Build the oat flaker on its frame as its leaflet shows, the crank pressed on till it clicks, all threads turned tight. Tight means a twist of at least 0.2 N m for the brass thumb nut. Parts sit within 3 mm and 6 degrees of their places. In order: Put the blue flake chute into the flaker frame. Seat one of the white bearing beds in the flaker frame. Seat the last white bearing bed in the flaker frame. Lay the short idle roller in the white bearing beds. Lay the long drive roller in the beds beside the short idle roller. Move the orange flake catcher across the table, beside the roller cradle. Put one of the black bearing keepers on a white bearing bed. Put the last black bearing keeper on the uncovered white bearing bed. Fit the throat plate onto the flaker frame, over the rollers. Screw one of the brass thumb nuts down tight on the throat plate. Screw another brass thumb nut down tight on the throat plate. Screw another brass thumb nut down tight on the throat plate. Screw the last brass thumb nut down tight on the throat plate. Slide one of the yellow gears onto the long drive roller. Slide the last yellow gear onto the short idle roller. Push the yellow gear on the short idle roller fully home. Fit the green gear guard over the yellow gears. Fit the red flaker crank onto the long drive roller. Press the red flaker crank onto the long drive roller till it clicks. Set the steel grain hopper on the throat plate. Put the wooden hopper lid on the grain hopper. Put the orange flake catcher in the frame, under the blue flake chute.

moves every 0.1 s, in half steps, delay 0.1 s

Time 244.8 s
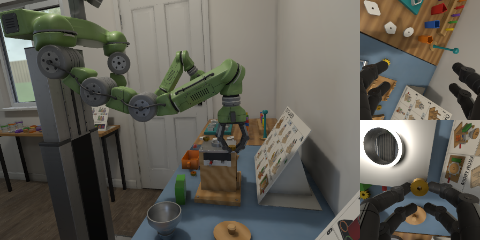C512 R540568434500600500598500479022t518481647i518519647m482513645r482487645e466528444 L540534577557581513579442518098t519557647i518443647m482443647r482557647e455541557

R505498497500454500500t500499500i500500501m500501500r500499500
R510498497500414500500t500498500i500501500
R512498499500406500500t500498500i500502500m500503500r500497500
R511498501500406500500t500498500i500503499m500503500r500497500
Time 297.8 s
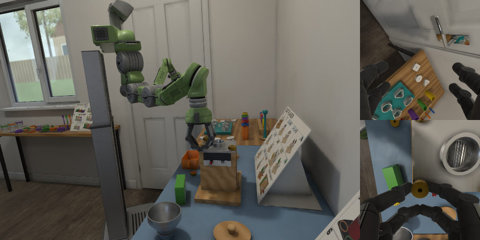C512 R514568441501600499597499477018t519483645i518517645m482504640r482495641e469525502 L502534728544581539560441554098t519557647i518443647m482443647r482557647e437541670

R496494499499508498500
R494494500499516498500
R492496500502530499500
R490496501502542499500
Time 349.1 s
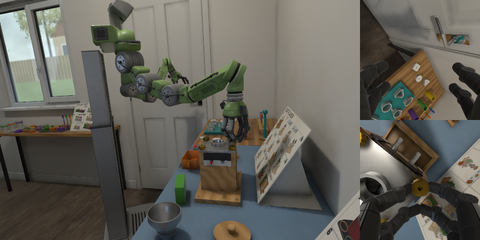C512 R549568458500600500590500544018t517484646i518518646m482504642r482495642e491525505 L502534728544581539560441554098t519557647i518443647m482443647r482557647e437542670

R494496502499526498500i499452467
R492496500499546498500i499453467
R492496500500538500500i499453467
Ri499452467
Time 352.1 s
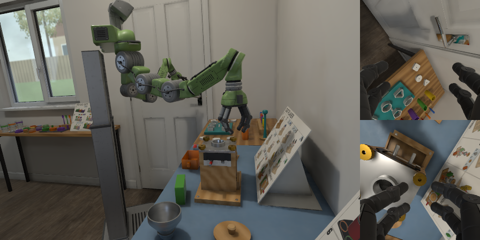C512 R548558458501600499597500523034t519475647i518525647m482525647r482476646e491521504 L502534728544581539560441554098t519557647i518443647m482443647r482557647e437542670

hold
R499496502
hold
R496496501
R487498497
R475500490
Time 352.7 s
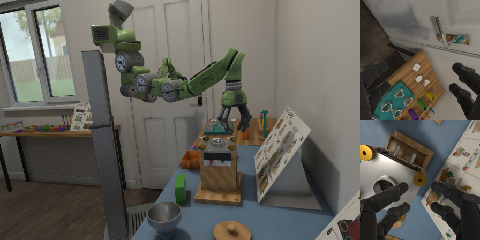C512 R548558458501600499597500523034t519475647i518525647m482525647r482476646e491521504 L502534728544581539560441554098t519557647i518443647m482443647r482557647e437542670

R453502479
R434504470
R413506459500498500500
R400508452
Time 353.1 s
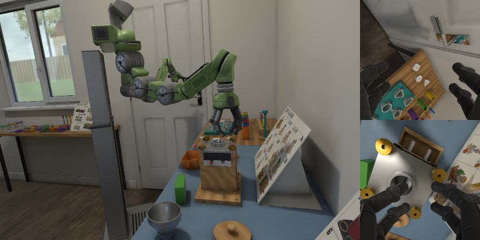C512 R538559453501600499597499523034t519475647i518525647m482525647r482475646e486524503 L502534728544581539560441554098t519557647i518443647m482443647r482557647e437542670

R400510452
R413512459
R436518469501500502500
R460524482
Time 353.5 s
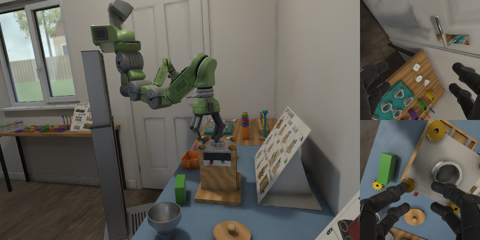C512 R519561443501600499597499524034t519475647i518525647m482525647r482475646e475527500 L502534728544581539560441554098t519557647i518443647m482443647r482557647e437541670

R480526493
R492524500
R496516501
R498508501
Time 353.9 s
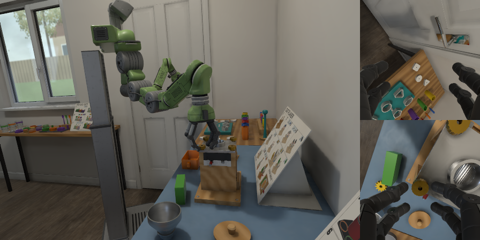C512 R516567441500600500597500524034t519475647i518525647m482525647r482475646e472531500 L502534728544581539560441554098t519557647i518443647m482443647r482557647e437541670

hold
hold
R499498502
hold
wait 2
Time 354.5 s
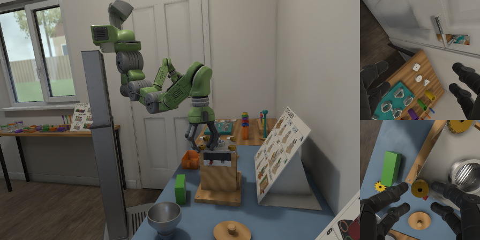C512 R516568441500600500597500524034t519475647i518525647m482525647r482475646e472532500 L502534728544581539560441554098t519557647i518443647m482443647r482557647e437542670

R498498501t500505500i500494500m500495500r500505500
R498498499t500508500i500491500m500492500r500507500
Rt500512500i500488499m500488500r500512500
Rt500505498i500492497m500493498r500507498
R498498501t500516492i500475488m500478489r500522489
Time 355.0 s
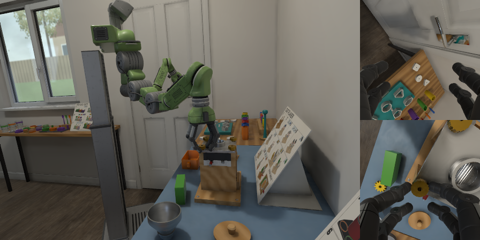C512 R516568441500600500597500524023t519481647i518520647m482518647r482482647e472532499 L502534728544581539560441554098t519557647i518443647m482443647r482557647e437541670

Rt500527484i500459475m500466478r500535478
Rt500532480i500454468m500464474r500536474
Rt500532482i500455470m500471480r500529480
Rt500533481i500454469m500469479r500530479
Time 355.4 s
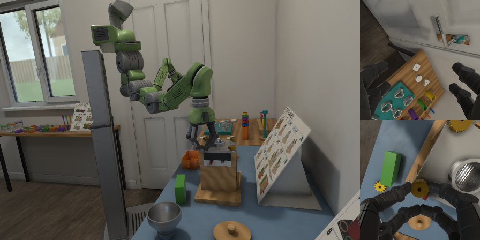C512 R516568441500600500597500524019t519483645i518518646m482505640r482495640e472532499 L502534728544581539560441554098t519557647i518443647m482443647r482557647e437542670

hold
R499494498500500500500
R499494498500502500500
R498494499500514500500
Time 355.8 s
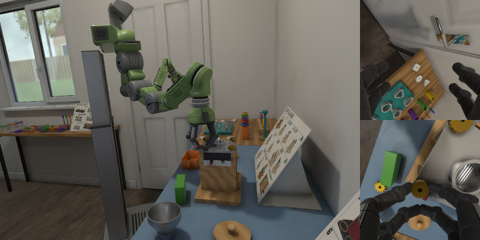C512 R516568441500600500597500525018t519484645i518517646m482504641r482495641e472532499 L502534728544581539560441554098t519557647i518443647m482443647r482557647e437541670

R495494497500524500500e498492501 Le500502500
R495494497500520500500
hold
hold
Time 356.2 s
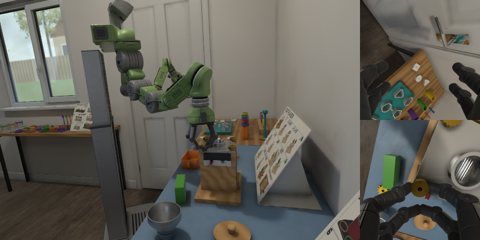C512 R515568441500600500599500513018t519483645i518518646m482504641r482495641e472531499 L502534728544581539560441554098t519557647i518443647m482443647r482557647e437541670

hold
Rt500525487i500462479m500476485r500524485
Rt500509497i500486495m500491496r500509496
Rt500499500i500500501m500500501r500500501
Rt500499500i500501500m500501500r500499500
Rt500499499i500501499m500501499r500499499
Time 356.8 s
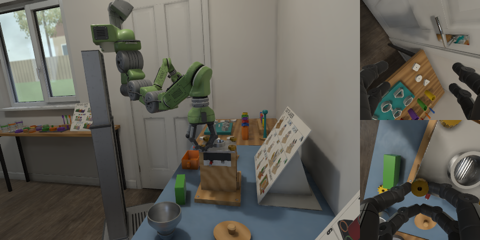C512 R515568441500600500599500513022t519481646i518519647m482506642r482493642e472531499 L502534728544581539560441554098t519557647i518443647m482443647r482557647e437542670

Rt500499499i500502499m500501499r500499499
Rt500496500i500504500m500507501r500493501
Rt500494501i500505500m500512503r500489503
Rt500496501i500503500m500513504r500487504
Rm500511503r500490503
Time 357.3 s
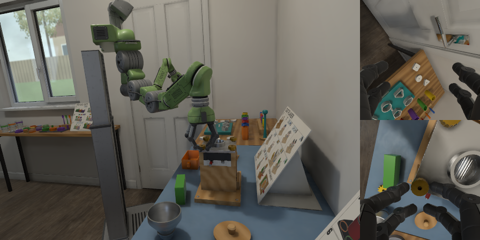C512 R515568441500600500599500513032t519476646i518524646m482515644r482485643e472531499 L502534728544581539560441554098t519557647i518443647m482443647r482557647e437542670

Ri500501500m500507502r500493502
R497490503m500505501r500495501
R497480503r500497501
R499464502
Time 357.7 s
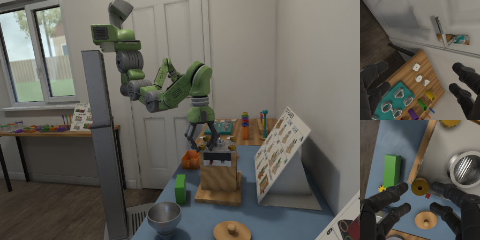C512 R515567441500600500599500513034t519475646i518525646m482524646r482476646e472531499 L502534728544581539560441554098t519557647i518443647m482443647r482557647e437542670

R499454502
R499456502
R496470501
R496484501
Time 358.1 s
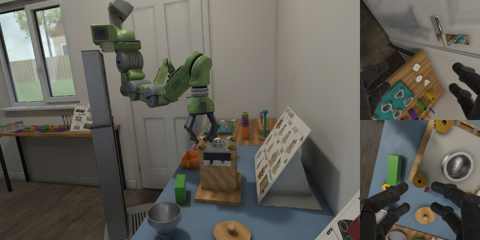C512 R515559441500600500599500513034t519475646i518525646m482525646r482475646e472525499 L502534728544581539560441554098t519557647i518443647m482443647r482557647e437542670

Re496482507
Re496486507
hold
R494498500499504498500t500497500i500503500m500504500r500496500
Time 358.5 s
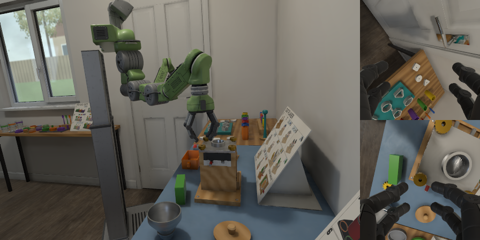C512 R515558441500600500599500513034t519475646i518525646m482525646r482475646e472523499 L502534728544581539560441554098t519557647i518443647m482443647r482557647e437542670

R474498486499516498500t500492500i500508500m500508500r500492500
R451504470500532500500r500492500
R433530458500542500500
R426558453500548500500
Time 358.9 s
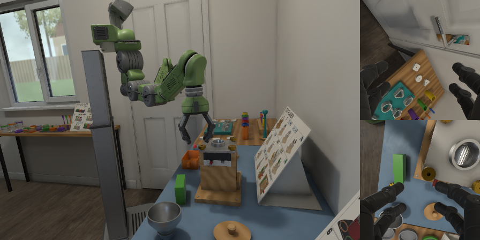C512 R509559437500600500600500497048t519468646i518532646m482531646r482468647e470524497 L502534728544581539560441554098t519557647i518443647m482443647r482557647e437542670

R426578455500548500500
R431586458500546500500
R434590460498544501500
R434590460498544501500
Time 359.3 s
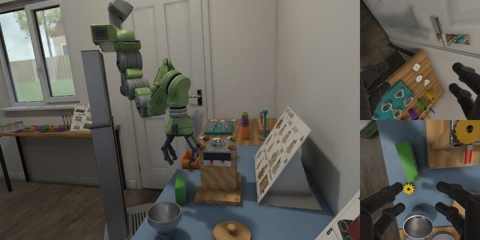C512 R494576427500600501593500464050t519467646i518533646m482533646r482467647e463534493 L502534728544581539560441554098t519557647i518443647m482443647r482557647e437542670

R439588464498540501500
R449584470498532501500
R468572481498520499500
R488554493
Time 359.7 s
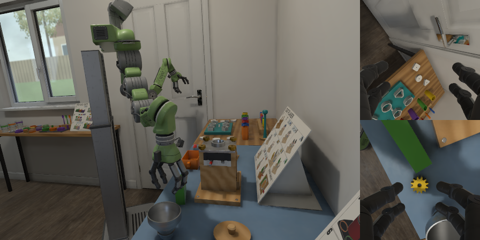C512 R483594420499600501581501441050t519467646i518533646m482533646r482467647e457539491 L502534728544581539560441554098t519557647i518443647m482443647r482557647e437542670

R498530501
hold
hold
hold
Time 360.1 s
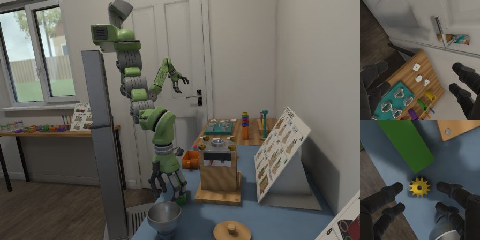C512 R483600420500600500580500440050t519467646i518533646m482533646r482467647e456540492 L502534728544581539560441554098t519557647i518443647m482443647r482557647e437542670

R499520502
R499540502
R499550504
R499546502t500502500i500498500m500498500r500503500
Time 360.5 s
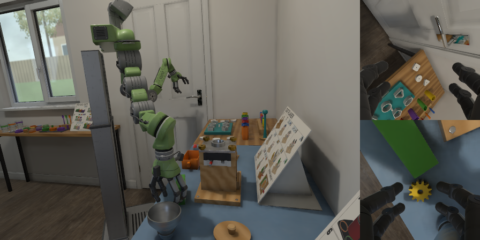C512 R483605420500600500580500440050t519467646i518533646m482533646r482467647e456541492 L502534728544581539560441554098t519557647i518443647m482443647r482557647e437542670

R498536501498500501500t500508500i500492500m500492500r500508500
R496520501t500512500i500488500m500488500r500512500
R496508501t500512500i500488500m500488500r500512500
Rt500512500i500488500m500488500r500512500
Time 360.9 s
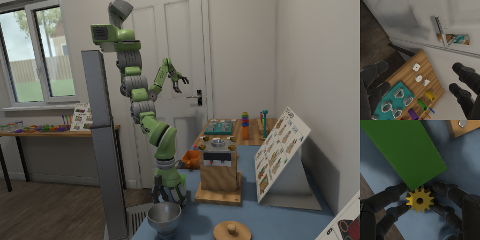C512 R483612420499600500580500440032t519476646i518525646m482524646r482475647e456541492 L502534728544581539560441554098t519557647i518443647m482443647r482557647e437542670

Rt500505500i500495500m500499500r500501500
R499500502t500502498i500496498m500492497r500508497
Rt500504497i500491496m500487495r500513495
Ri500492497m500488496
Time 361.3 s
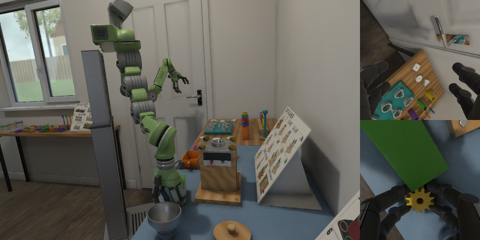C512 R483612420500600500580500440020t519482646i518518646m482523647r482477647e456541492 L502534728544581539560441554098t519557647i518443647m482443647r482557647e437542670

Rr500512496
Rm500488496
Rr500513496
Ri500497498
Ri500496498m500487496
Rr500514495
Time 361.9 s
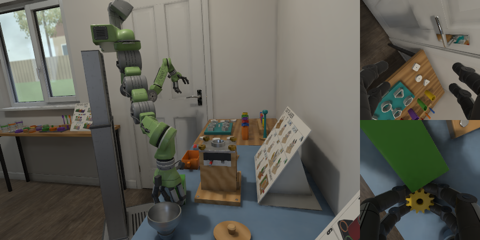C512 R483612420500600500580500440012t519486644i518513644m482522646r482478647e456541492 L502534728544581539560441554098t519557647i518443647m482443647r482557647e437542670

Rt500502499
hold
R498494501i500496498m500486495r500515495
R498480501i500495498
R496460501t500502499m500485495
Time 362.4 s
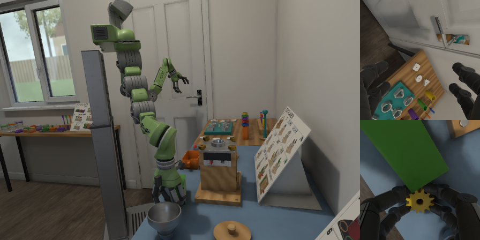C512 R483612420500600500580500440011t519486644i518513644m482522646r482478646e456541492 L502534728544581539560441554098t519557647i518443647m482443647r482557647e437542670

R484432508498496501500r500516494
R469412516496492501500t500503499i500494498m500484495r500517494
R449402528495486503500
R437402537493478504500
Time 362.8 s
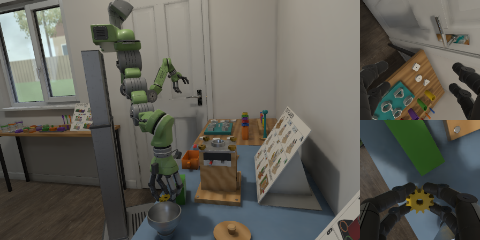C512 R480600421500600498582499443010t519486644i518512643m482522646r482478646e454544495 L502534728544581539560441554098t519557647i518443647m482443647r482557647e437542670

R445416543491468506500
R462434545488462509500
R489460546485452512500
R510478547482442517500
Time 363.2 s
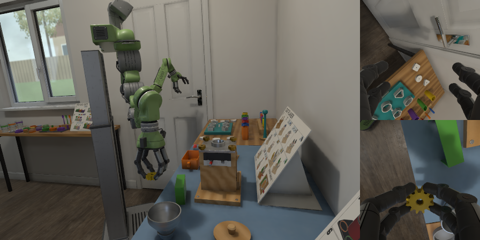C512 R470582429497599489592498461010t519487644i518512644m482522646r482478646e449549504 L502534728544581539560441554098t519557647i518443647m482443647r482557647e437542670

R523492550479438522500
R530498550478436525500m500484494
R534500551479436528500
R534500549479436530500
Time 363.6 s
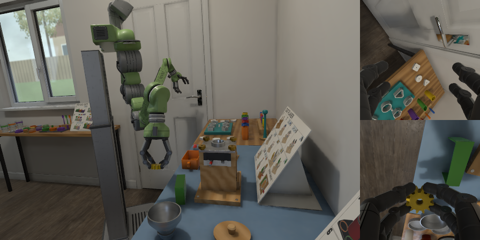C512 R474580439492596472600509502010t519487644i518512644m482522646r482478646e450555518 L502534728544581539560441554098t519557647i518443647m482443647r482557647e437542670

R534502549480438534500i500495498
R534502549481440536500
R534502549482442540500
R534500549482444542500
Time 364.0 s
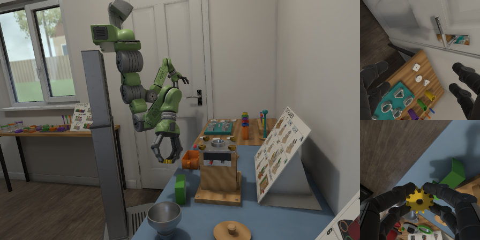C512 R481580448487587453584535542010t519486644i518512644m482521646r482478646e448560532 L502534728544581539560441554098t519557647i518443647m482443647r482557647e437542670

R533502547483446544500
R533502547484448548500
R531502548484452550500
R533502547485454552500
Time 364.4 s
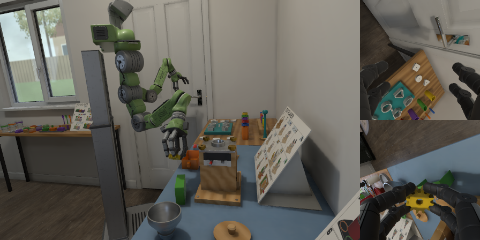C512 R488580458482575436546564562010t519486644i518512644m482521646r482478646e444562542 L502534728544581539560441554098t519557647i518443647m482443647r482557647e437542670

R533502547486456555500
R533502547486456557500
R533502547487460559500
R533504547487464561500
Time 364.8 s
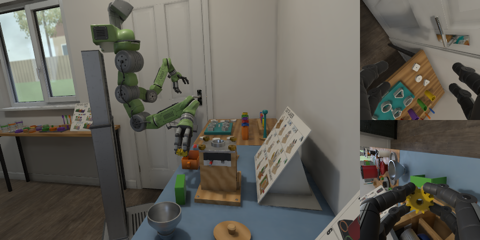C512 R496580468478559423496579561010t519486644i518512644m482521646r482478646e442563547 L502534728544581539560441554098t519557647i518443647m482443647r482557647e437542670

R533504547488468563500
R533504545488470565500
R535502545488472565500
R535502545489476567500
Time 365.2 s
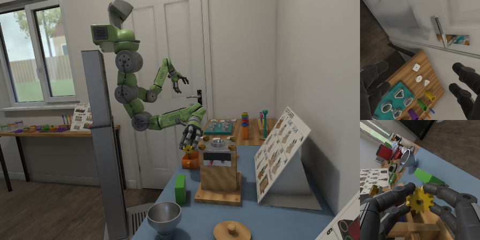C512 R503580477475541412447570548010t519486644i518512644m482521646r482478646e443563548 L502534728544581539560441554098t519557647i518443647m482443647r482557647e437542670

R533502545489480569500
R536502544491484569500
R547502537492488564500
R565502526492490558500
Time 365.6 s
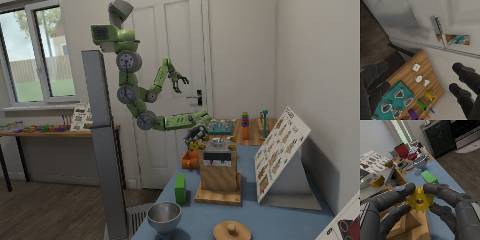C512 R511580487474521406413538532010t519486644i518512643m482521646r482478646e450562549 L502534728544581539560441554098t519557647i518443647m482443647r482557647e437542670

R587502510494494547500
R600504496495496536500
R581504479498498525500
R549506466500498515500
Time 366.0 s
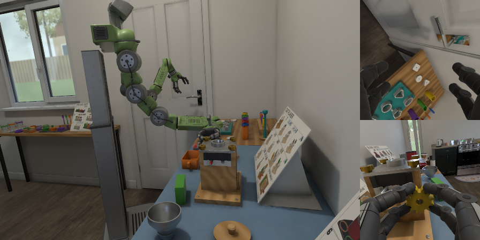C512 R528580490473506404404506527010t519486644i518512643m482521646r482478646e470557550 L502534728544581539560441554098t519557647i518443647m482443647r482557647e437542670

R517506464
R497506472
R492504484
hold
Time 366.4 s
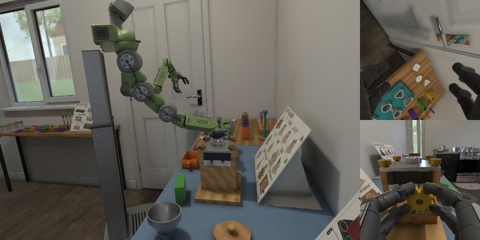C512 R534581484473503404404500527010t519486644i518512643m482521646r482478646e478553548 L502534728544581539560441554098t519557647i518443647m482443647r482557647e437542670

hold
hold
hold
hold
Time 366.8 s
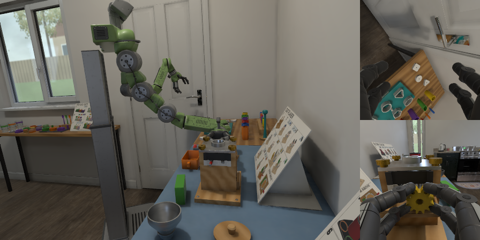C512 R534581483474504404404500526010t519486644i518512643m482521646r482478646e478553548 L502534728544581539560441554098t519557647i518443647m482443647r482557647e437542670

R497498497
hold
hold
hold
